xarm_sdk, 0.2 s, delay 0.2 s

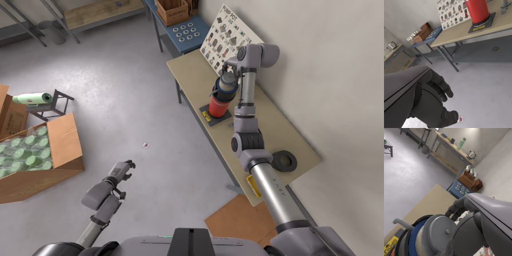R 698 -183 393, 0 0 -100, 87 48 0, 76, tips 14 0 124, 24 90 125, 5 91 125, -12 43 56, -28 40 51. L 230 340 173, 0 0 -100, -99 15 0, 26, tips 15 -26 124, 22 -67 125, 5 -68 125, -11 -40 66, -27 -38 60. Base. Camera 215 1 924, 35 1 -94, 2 -100 0
right.set_servo_cartesian([698.1, -182.7, 392.9, -179.8, 0.1, 119.0])
right.set_gripper_position(669)
right.move_thumb(14.5, -0.1, 124.1)
right.move_index(24.5, 90.3, 125.3)
right.move_middle(5.0, 90.6, 125.2)
right.move_ring(-11.8, 42.7, 56.3)
right.move_little(-27.7, 39.9, 51.0)
left.set_servo_cartesian([230.3, 339.7, 172.7, -179.8, 0.0, -98.7])
left.set_gripper_position(233)
left.move_thumb(15.0, -26.2, 124.4)
left.move_index(22.3, -67.5, 125.4)
left.move_middle(5.0, -67.5, 124.8)
left.move_ring(-11.3, -39.8, 66.0)
left.move_little(-27.1, -37.7, 59.6)
base.move(0.0, 0.0, 0.0)

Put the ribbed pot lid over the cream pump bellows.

right.set_servo_cartesian([698.0, -182.6, 404.5, -179.8, 0.1, 119.0])
right.set_gripper_position(697)
right.move_thumb(15.5, -0.1, 124.1)
right.move_index(25.2, 93.1, 125.2)
right.move_middle(5.0, 93.5, 125.3)
right.move_ring(-11.6, 40.7, 64.7)
right.move_little(-27.4, 37.8, 58.4)
left.move_thumb(15.2, -26.8, 124.4)
left.move_index(22.5, -67.5, 125.4)
left.move_ring(-11.3, -39.8, 66.1)
left.move_little(-27.1, -37.6, 59.7)
base.move(-0.1, 0.2, 0.0)
